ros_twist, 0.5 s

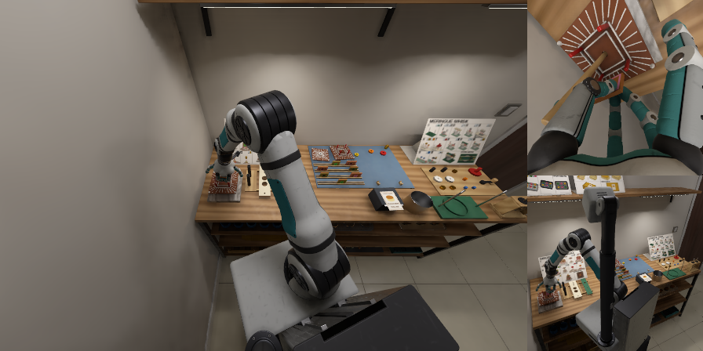R 613 160 1026, 15 16 -98, -93 35 -8, 3, tips 0 -9 147, 89 -29 145, 6 8 146, -6 8 147, -89 -29 145. Base. Camera 13 162 1761, 58 -22 -78, -35 -94 0

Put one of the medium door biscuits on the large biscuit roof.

twist: {linear: {x: 0.002, y: -0.002, z: -0.013}, angular: {x: 0.01, y: 0.00, z: 0.01}}
gripper: {position: 0.002}
thumb: {thumb_x: 0.000, thumb_y: 0.000, thumb_z: 0.002}
index: {index_x: 0.000, index_y: 0.000, index_z: 0.000}
middle: {middle_x: 0.000, middle_y: 0.000, middle_z: 0.000}
ring: {ring_x: 0.000, ring_y: 0.000, ring_z: 0.000}
little: {little_x: 0.000, little_y: 0.000, little_z: 0.000}
cmd_vel: {linear: {x: 0.000, y: 0.000}, angular: {z: 0.000}}
